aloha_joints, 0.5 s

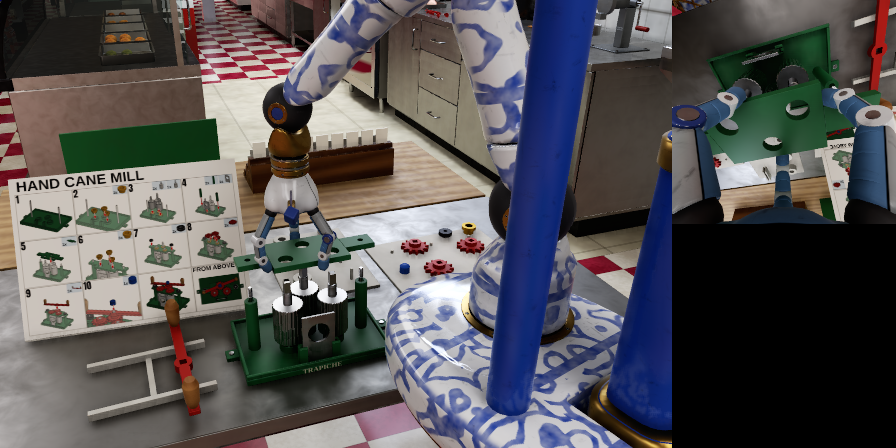R joints -26 15 8 123 -3 42 5, 366 199 190, 0 1 -100, 86 51 0, 94, tips 0 -53 147, 43 25 147, -55 29 147. Torso joints 581. Base. Camera -417 630 689, 75 -49 -44, -55 -83 -1
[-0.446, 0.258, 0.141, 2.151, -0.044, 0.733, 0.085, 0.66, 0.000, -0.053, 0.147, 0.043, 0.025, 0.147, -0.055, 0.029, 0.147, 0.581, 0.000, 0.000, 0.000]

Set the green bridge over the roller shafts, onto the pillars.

[-0.466, 0.299, 0.130, 2.178, -0.069, 0.659, 0.141, 0.56, -0.001, -0.036, 0.146, 0.010, 0.019, 0.139, -0.011, 0.008, 0.138, 0.581, 0.000, 0.000, 0.000]
